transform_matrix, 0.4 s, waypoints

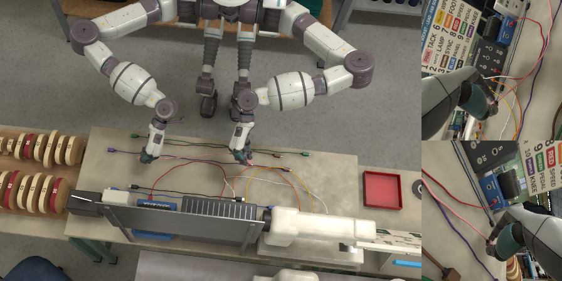R 790 -285 48, 16 -55 -82, 99 13 11, 2, tips 21 42 153, 24 74 155, 9 54 83. L 770 152 114, 35 45 -82, -88 45 -14, 2, tips 22 -41 154, 24 -72 155, 9 -55 79. Base. Camera 1466 73 1757, -42 -4 -91, -13 99 1
right matrix: -0.048 0.986 0.161 0.790 0.822 0.131 -0.554 -0.285 -0.567 0.106 -0.817 0.048; gripper: 0.002; thumb: 0.021 0.042 0.153; index: 0.024 0.074 0.155; middle: 0.009 0.054 0.083
left matrix: -0.308 -0.884 0.353 0.770 -0.775 0.448 0.445 0.152 -0.552 -0.137 -0.823 0.114; gripper: 0.002; thumb: 0.022 -0.041 0.154; index: 0.024 -0.072 0.155; middle: 0.009 -0.055 0.079
base: 0.000 0.000 0.000

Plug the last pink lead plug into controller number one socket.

right matrix: -0.048 0.986 0.161 0.790 0.822 0.130 -0.555 -0.277 -0.568 0.106 -0.817 0.064; gripper: 0.000; thumb: 0.021 0.049 0.151; index: 0.025 0.066 0.153; middle: 0.009 0.055 0.081
left matrix: -0.306 -0.884 0.354 0.770 -0.776 0.447 0.445 0.154 -0.551 -0.138 -0.823 0.114; gripper: 0.000; thumb: 0.024 -0.058 0.149; index: 0.026 -0.055 0.150
